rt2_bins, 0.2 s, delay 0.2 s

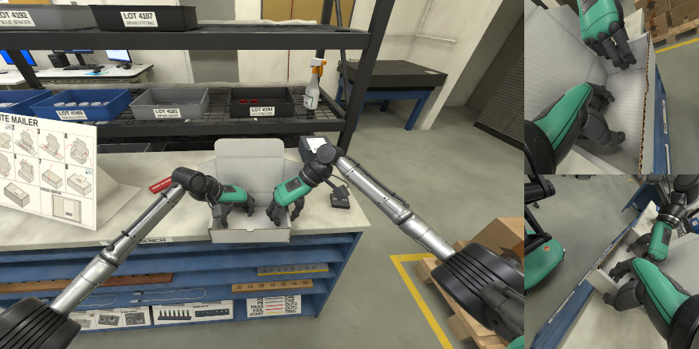R 473 -141 239, 0 -4 -100, -5 100 -4, 28, tips 15 33 124, 24 75 126, 6 76 125, -10 40 67, -22 39 60. L 514 2 217, 1 0 -100, -48 88 0, 65, tips 15 -6 125, 23 -86 125, 6 -87 125, -10 -40 65, -21 -39 58. Base. Head -8 36. Camera 107 -12 709, 77 -11 -63, -14 -99 1

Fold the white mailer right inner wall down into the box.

0 128 128 128 128 128 128 200 128 131 128 128 128 128 128 128 128 128 128 128 128 128 128 128 128 128 128 128 128 78 128 128 128 128 128 128 128 128 128 128 128 128 128 128 128 128 128 128 128 128
